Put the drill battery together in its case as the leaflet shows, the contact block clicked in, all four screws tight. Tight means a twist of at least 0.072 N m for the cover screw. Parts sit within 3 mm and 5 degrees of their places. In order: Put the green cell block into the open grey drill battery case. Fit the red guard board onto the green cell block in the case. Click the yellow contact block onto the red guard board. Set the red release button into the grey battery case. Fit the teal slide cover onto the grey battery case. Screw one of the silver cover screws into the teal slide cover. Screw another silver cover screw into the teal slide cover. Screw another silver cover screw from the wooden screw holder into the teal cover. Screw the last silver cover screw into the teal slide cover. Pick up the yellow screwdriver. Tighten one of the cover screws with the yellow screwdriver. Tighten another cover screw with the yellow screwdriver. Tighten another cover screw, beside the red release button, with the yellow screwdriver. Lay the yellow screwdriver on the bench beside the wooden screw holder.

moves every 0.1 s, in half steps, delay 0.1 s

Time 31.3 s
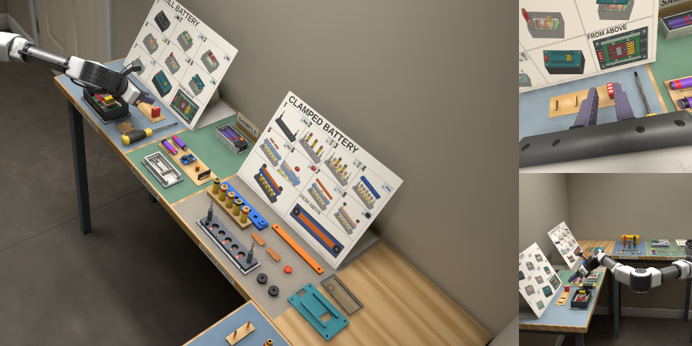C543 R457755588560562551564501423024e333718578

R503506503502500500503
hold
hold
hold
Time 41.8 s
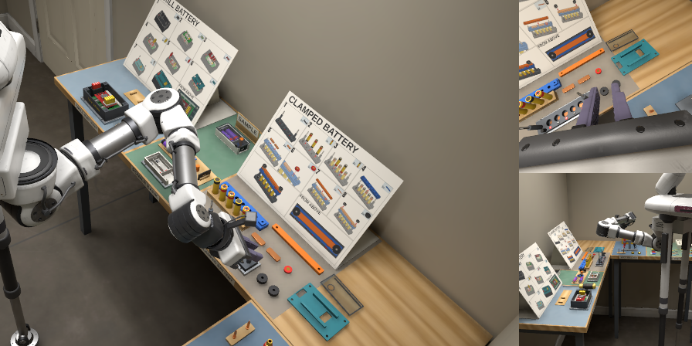C543 R540731423569568525533501406020e482694495

B512490482
hold
hold
hold
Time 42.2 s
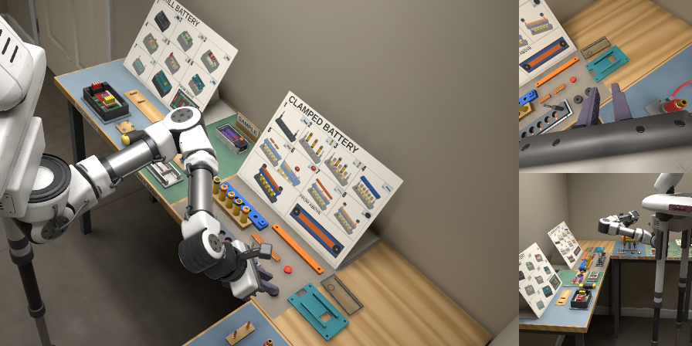C543 R544731412570568522529501404020e488694489

hold
hold
hold
hold
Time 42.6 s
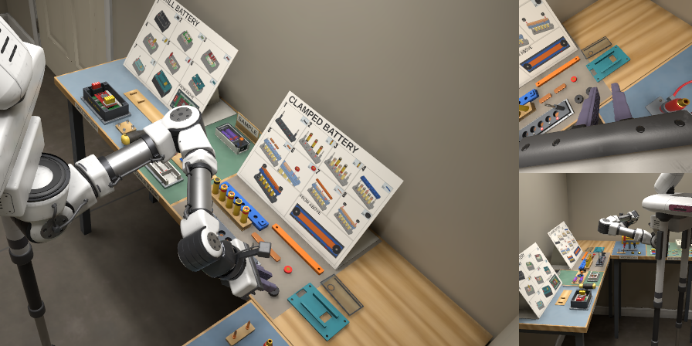C543 R544730412570568522529501404020e487694489

R520512505500494500540
R542526512499488502540
R565538519497480503540
R581548525497474503540
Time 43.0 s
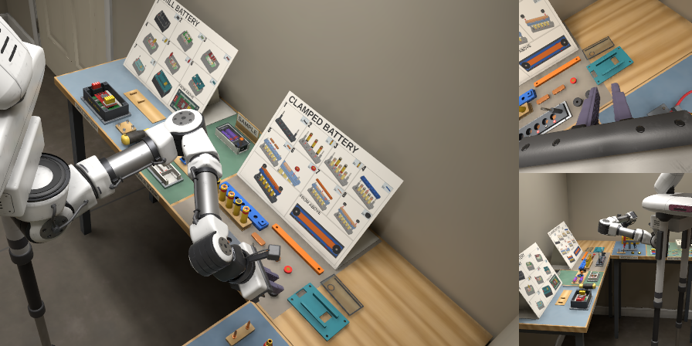C543 R552735415567569527537501407030e490697487

R589554525499472504540
R591554526499472504540
R591554526497472503540
R589554525497472503500e530530455
